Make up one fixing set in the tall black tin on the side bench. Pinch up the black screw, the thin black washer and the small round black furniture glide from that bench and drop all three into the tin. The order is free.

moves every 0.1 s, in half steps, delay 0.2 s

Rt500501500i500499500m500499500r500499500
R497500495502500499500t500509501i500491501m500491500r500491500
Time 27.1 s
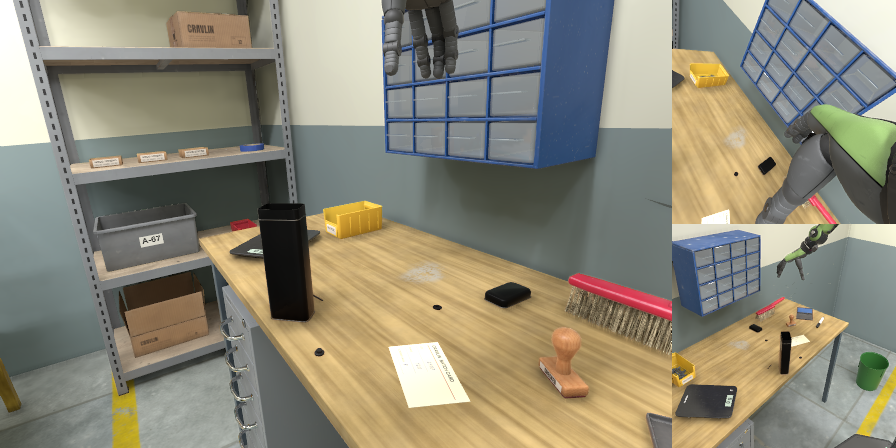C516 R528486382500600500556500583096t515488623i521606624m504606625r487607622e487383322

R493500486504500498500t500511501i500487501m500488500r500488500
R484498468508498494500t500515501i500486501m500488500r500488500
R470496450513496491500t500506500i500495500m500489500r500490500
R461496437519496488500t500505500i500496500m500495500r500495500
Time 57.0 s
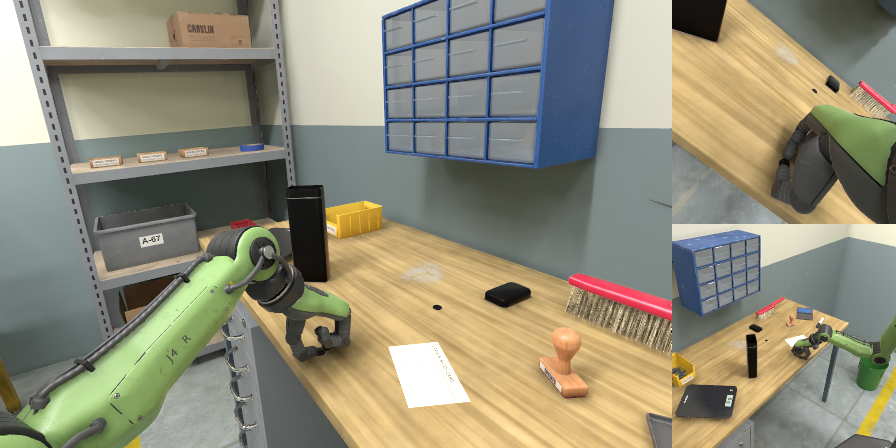C516 R492585377500600501582500557003t518533606i519559607m507543570r490540562e437555300

R501498497m500500497r500501498
R501490497
R500472500500502500500
R499456507m500501499r500501499
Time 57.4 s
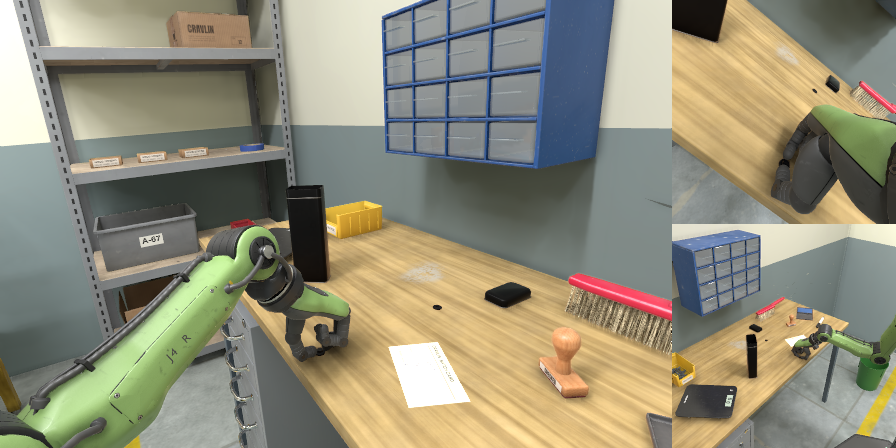C516 R492585377500600500582500557003t518533606i518559608m507543566r490541559e437555300

R499444521500498500500
R499436538500494500500
R498430555500488500500
R497426566502484499500
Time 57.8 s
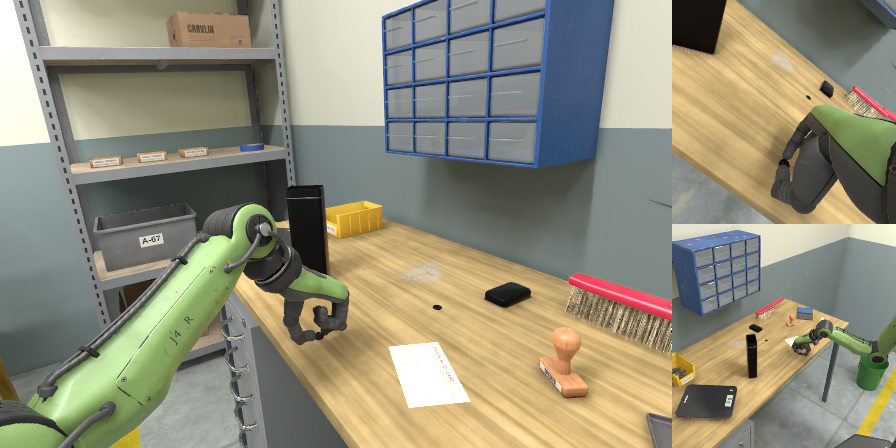C516 R492577379500600500583500556003t518533607i518559608m507544564r490542558e439555304

R494422572502482499500
R494422577502482499500
R495424579503482501500
R493424580503482501500
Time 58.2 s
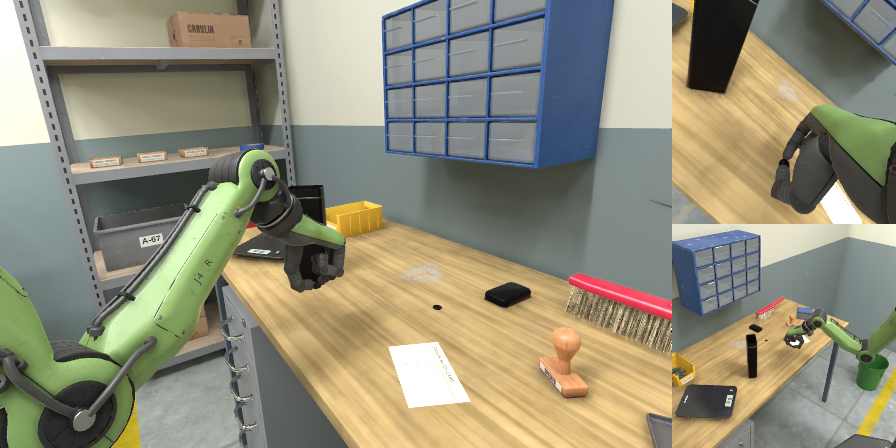C516 R491559394501600501575499566003t518533607i518559608m507544564r490542557e443550325

R490424579504480500500
R490426579504480498500
R491426581504480498500
R489430584502480499500
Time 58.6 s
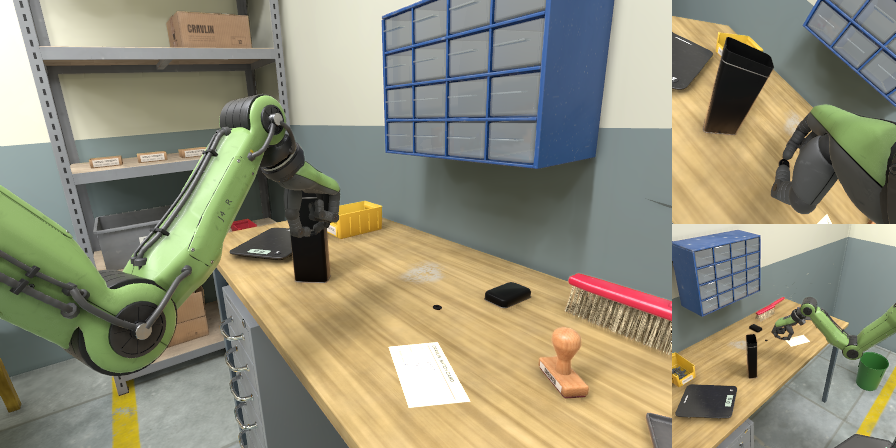C516 R490545409500600503567498575003t518533607i518559608m507544564r490542557e445543339

R485440590500478500500
R482452594500478500500
R483476591497480499500
R486498583496482500500
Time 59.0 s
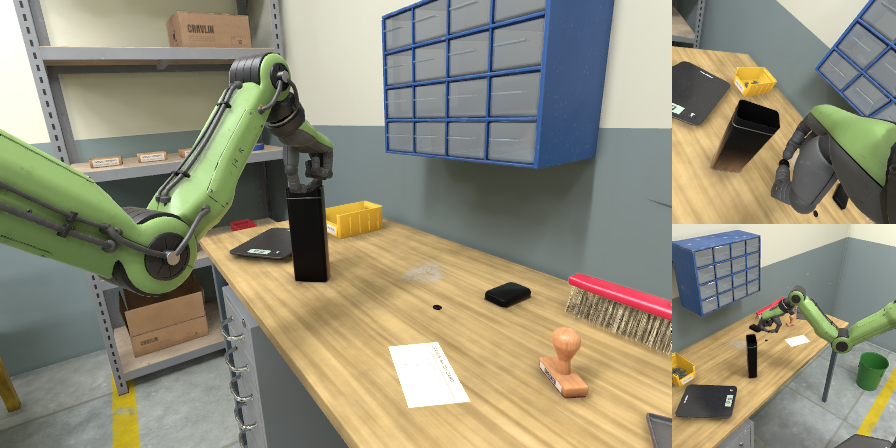C516 R488531426500600504554497584003t518533607i518559608m507544564r490542557e446530356

R489514566496486500500
R491524545497490499500
R495526521
R498520505
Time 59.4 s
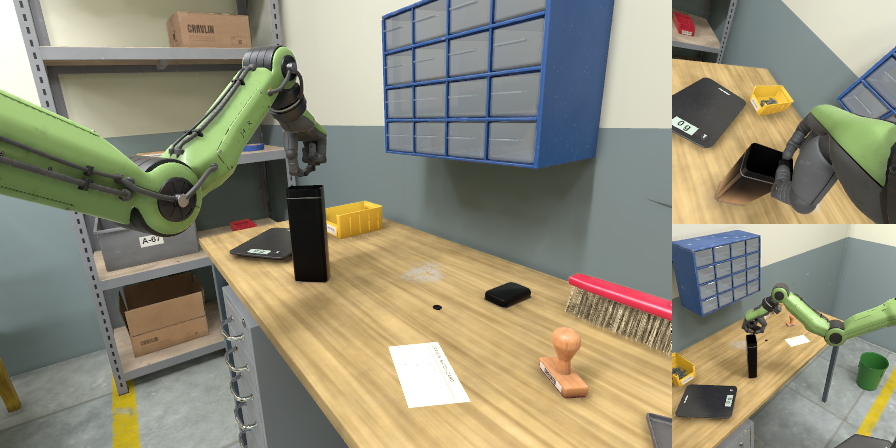C516 R485529444500600500543500590003t518533607i518559608m507544564r490542557e445518366

R500512500
hold
hold
R499500498
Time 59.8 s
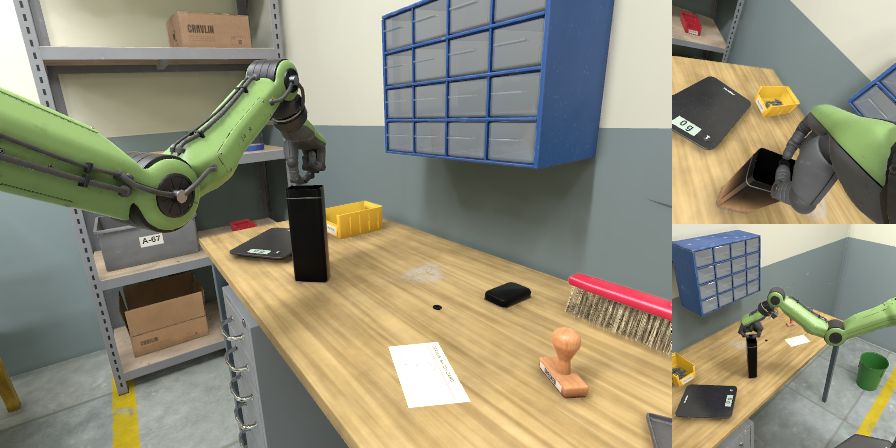C516 R484533446500600500540500591003t518533607i518559608m507544564r490542557e445517367

hold
hold
Rt500502499i501497498
Rt500501500i500499500
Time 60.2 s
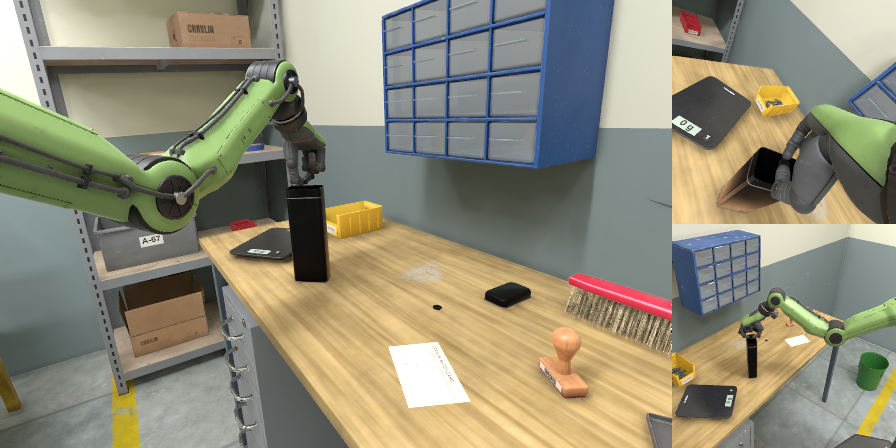C516 R484533446500600500541500591003t518533607i518559608m507544564r490542557e445518367

Rt500499500i500501500
Rt500498500i499503500
Rt500496500i499504500
Rt500494500i499508500m500499504r500499503
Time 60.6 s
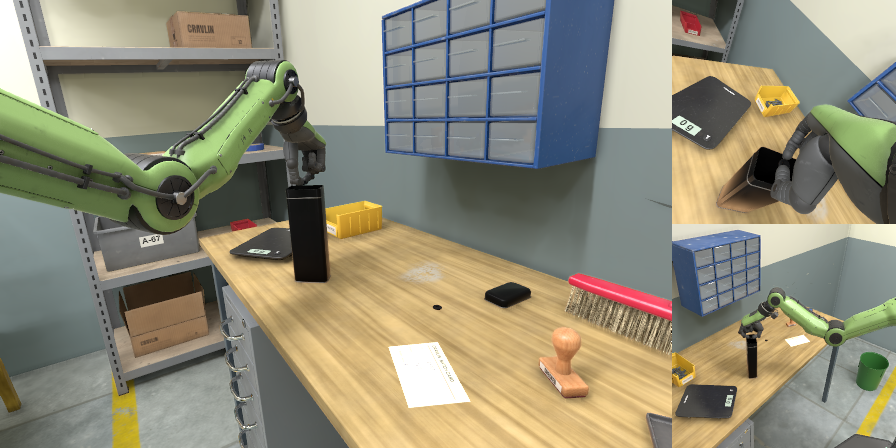C516 R484533446500600500541500591004t518532607i518559608m507544564r490542557e445518367

Rm500500506r500499505
Rt499497500m500499507r500499506
Rm500500506r500499505
hold
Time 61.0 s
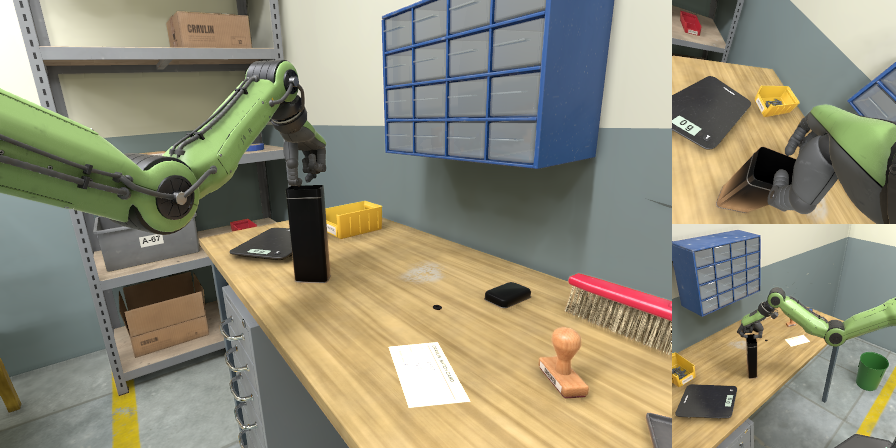C516 R484533446500600500541500591013t518527607i517567608m507544569r490541561e445518367

Rr500499502
Rr500500501
Rr500500501
hold
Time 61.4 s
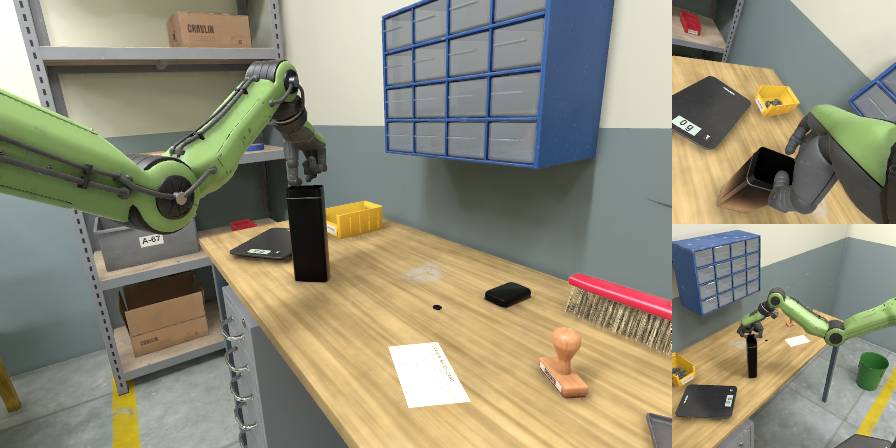C516 R484533446500600500541500591014t517526607i517567608m507543574r490540565e445518367

hold
R500490500
R504482498
R520474490500508500500
R543474478501516502500
R567490464501524502500
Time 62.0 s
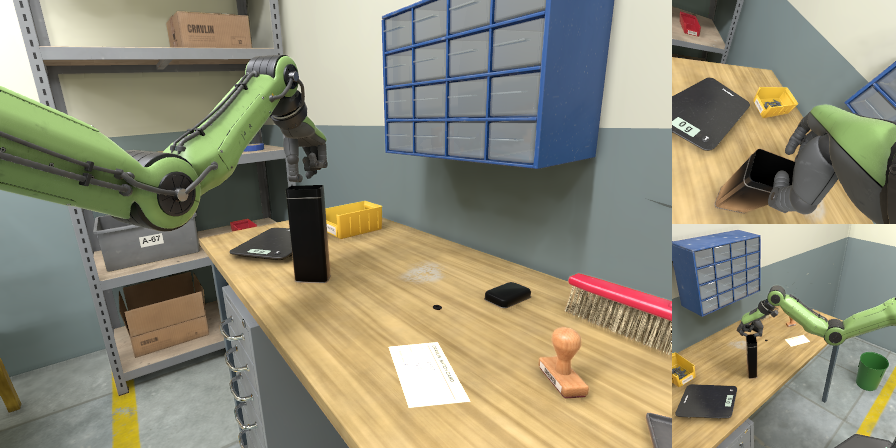C516 R485531446500600500541500591014t517526607i517567608m507543574r490540566e445517367

R580514453501528502500
R584538449501530502500
R581552448501530502500
R579562447501528502500
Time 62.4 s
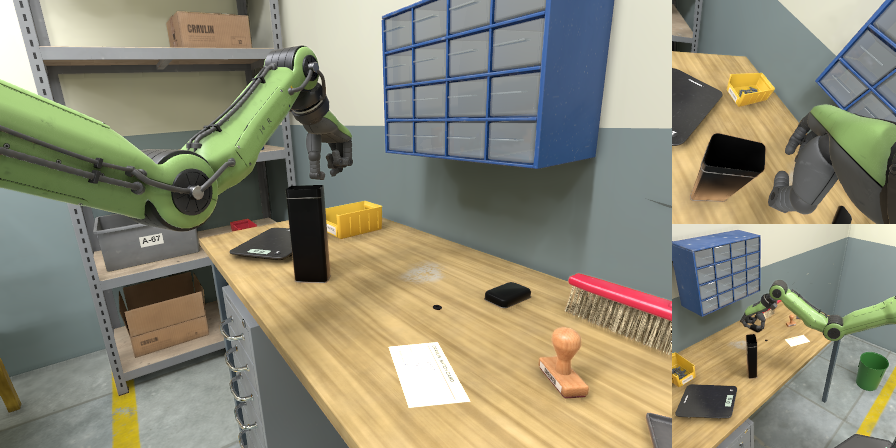C516 R501532437499600501559500581014t517526607i517567608m507543574r490540566e454517361

R575566449500528500500
R574566447501528502500
R571566446501528502500
R570568443501528502500
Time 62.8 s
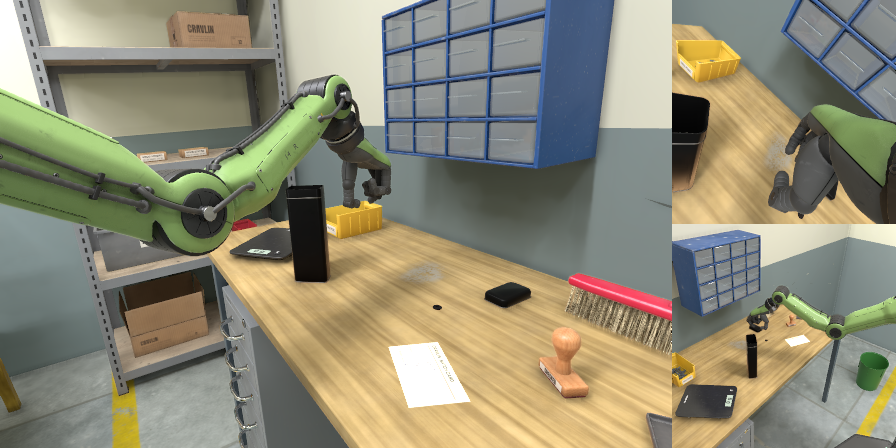C516 R515544427498600501573501568014t517526607i517567608m507543574r490540566e459521355

R569568441502526499500
R567566442502526499500
R565564443504526500500
R556556447504524500500
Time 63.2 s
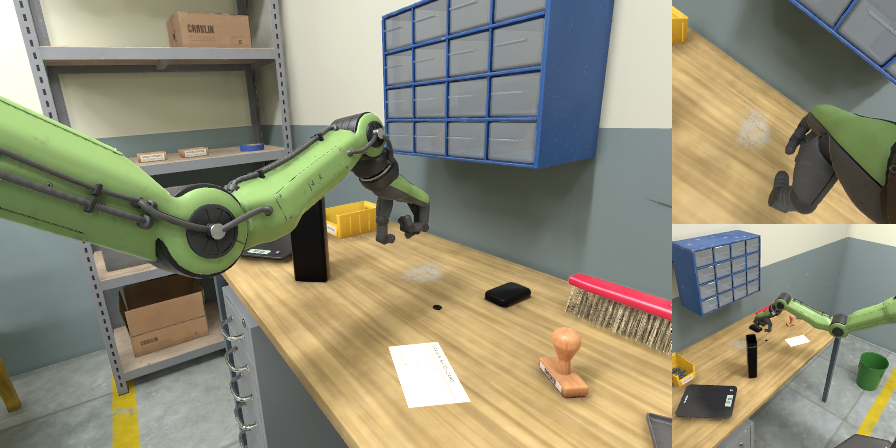C516 R530558415497600503585501552014t517526607i517567608m507543574r490540566e464524346

R546548454503520501500
R533530468502514499500
R519518479502508499500
R508508489
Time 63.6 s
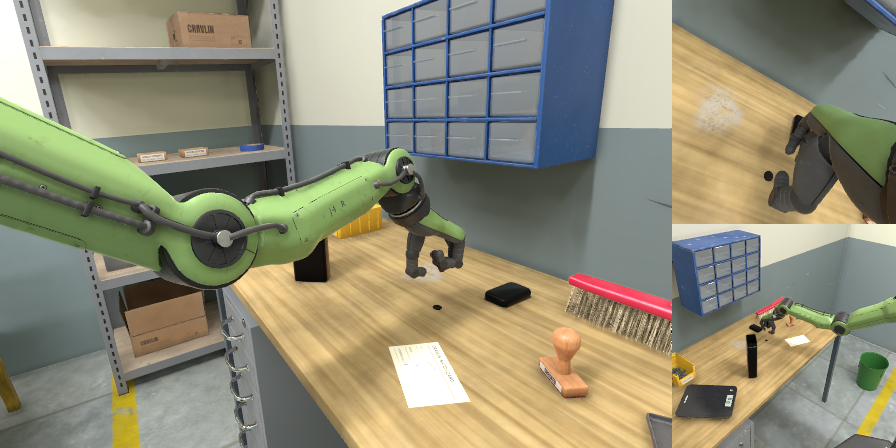C516 R541569405497600506593501538014t517526607i517567608m507543574r490540566e468525340

hold
hold
R501508502
R503518505500498500500
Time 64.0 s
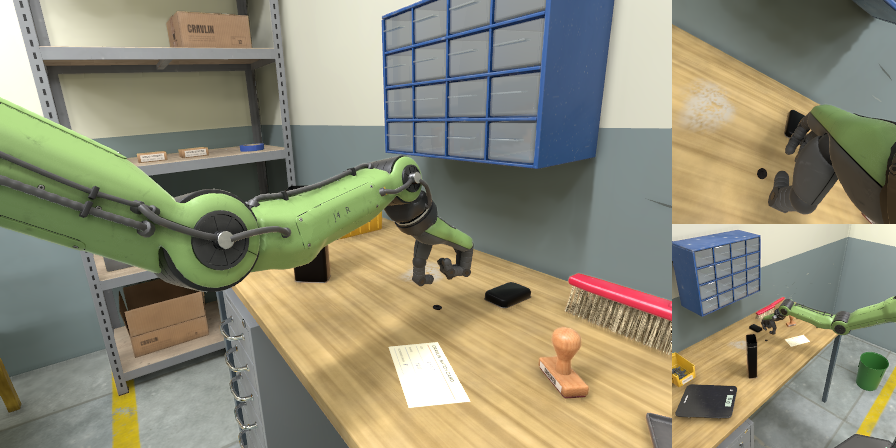C516 R543571404498600507593500536014t517526607i517567608m507543574r490540566e469525339

R503532510500496500500
R504544512500494500500
R501548511500494500500
R497542508500494500500
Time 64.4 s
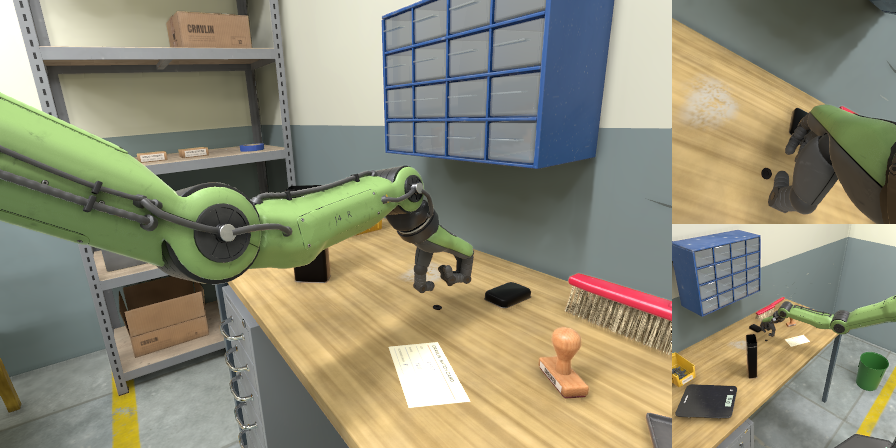C516 R543577405497600506592500538014t517526607i517567608m507543574r490540566e469523341

R496534506
R497524504502496499500
R498514501
R499510498
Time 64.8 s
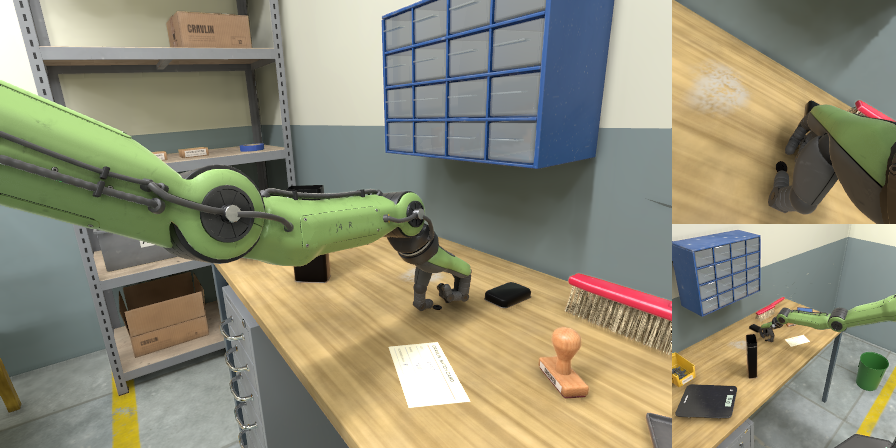C516 R543584407497600506591500541014t517526607i517567608m507543574r490540566e469520344

hold
hold
Rt501504500i501496500
Rt501505500i501495500
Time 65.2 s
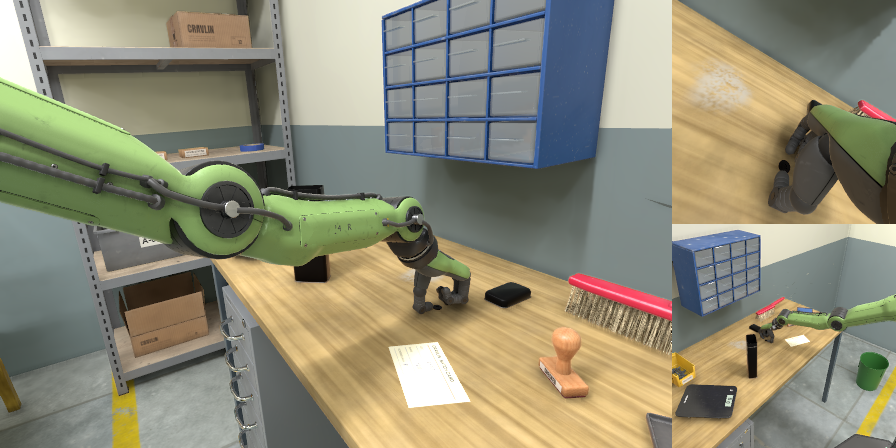C516 R543585407498600507591499542014t517526606i517567607m507543574r490540566e470519345

hold
Ri500495500
Ri500496500
Rt500502500i500496500
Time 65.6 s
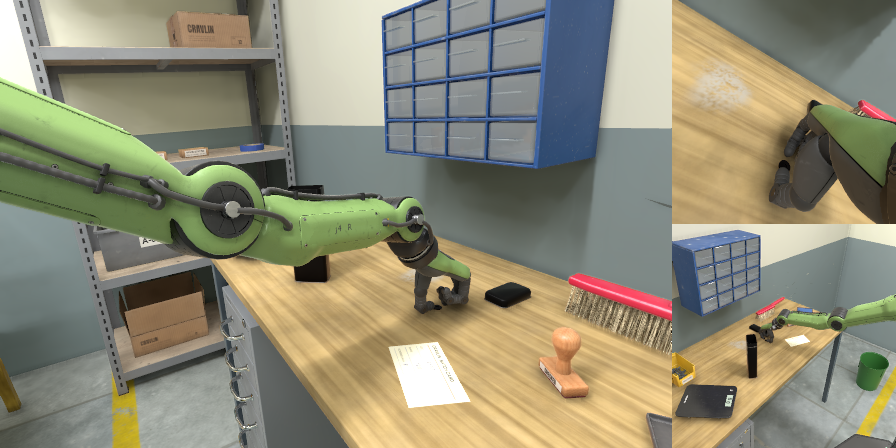C516 R543585407498600507591499542008t518530606i518563607m507543574r490540566e470519345

Rt500503500i501496500
Rt500504500i501496500
Ri501496501
Rt500500499i500499500
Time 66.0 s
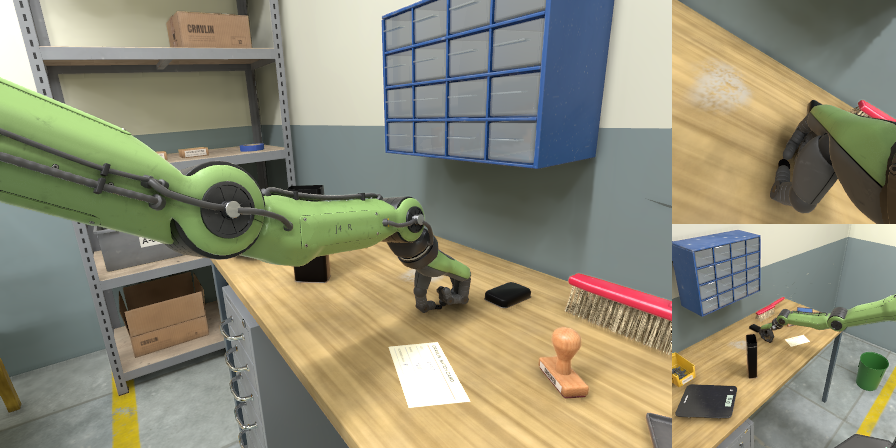C516 R543585407498600507591499542003t518533606i519558608m507543574r490540566e470519345

Rt500503498i500497498m500500498r500500498
Rm500500497r500500497
R499504498498500501500t500505498i500496498m500500497
Rm500500497r500500497
